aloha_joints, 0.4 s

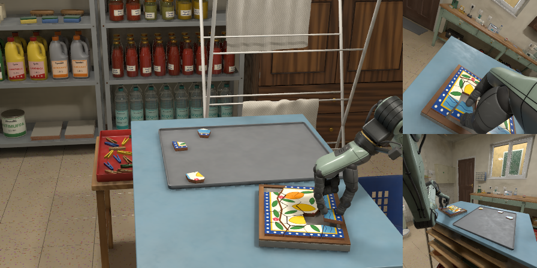R joints -82 18 108 -31 -102 52, 250 528 67, -3 8 -100, 95 31 -1, 8, tips 20 37 149, 22 74 150, 8 54 76, -13 51 67. Torso joints 635. Base. Camera 53 1732 758, 38 -84 -39, -91 -41 1
[-1.428, 0.313, 1.891, -0.546, -1.786, 0.909, 0.07, 0.020, 0.037, 0.149, 0.022, 0.074, 0.150, 0.008, 0.054, 0.076, -0.013, 0.051, 0.067, 0.635, 0.000, 0.000, 0.000]

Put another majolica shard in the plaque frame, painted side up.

[-1.419, 0.284, 1.903, -0.531, -1.744, 0.954, 0.00, 0.022, 0.056, 0.143, 0.024, 0.056, 0.144, 0.008, 0.053, 0.077, -0.013, 0.051, 0.068, 0.635, 0.000, 0.000, 0.000]
